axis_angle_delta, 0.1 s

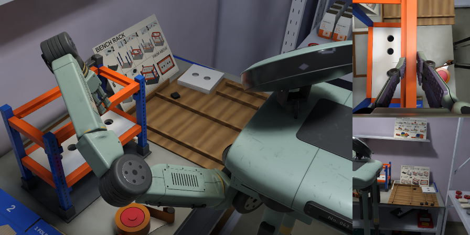R 687 52 348, -3 -41 -91, -100 4 1, 22. Base. Camera -3 693 1043, 42 -65 -63, -83 -56 2

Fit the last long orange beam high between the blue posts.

position: 0.1 0.1 -1.0; rotation: 0.03 -0.65 -0.76 0.2; gripper: 1.2
base: 0.0 0.0 0.0
